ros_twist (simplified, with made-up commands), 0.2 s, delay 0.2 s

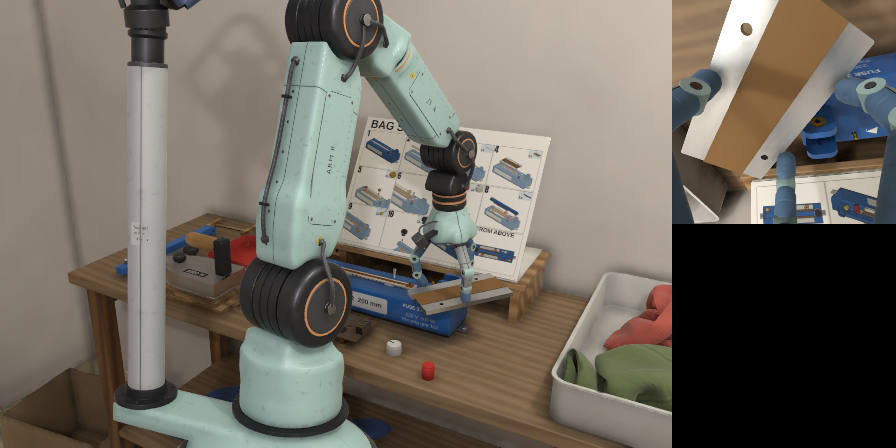R 324 -149 133, 5 -6 -100, 80 60 0, 90, tips 0 -59 146, 42 27 147, -42 27 147. Base. Camera -791 -347 665, 87 33 -35, 35 -94 -1

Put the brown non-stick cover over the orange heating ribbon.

twist: {linear: {x: 0.042, y: 0.268, z: 0.004}, angular: {x: 0.09, y: 0.05, z: -0.91}}
gripper: {position: 0.075}
thumb: {thumb_x: 0.000, thumb_y: 0.000, thumb_z: 0.000}
index: {index_x: 0.000, index_y: 0.000, index_z: 0.000}
middle: {middle_x: 0.000, middle_y: 0.000, middle_z: 0.000}
cmd_vel: {linear: {x: 0.000, y: 0.000}, angular: {z: 0.00}}
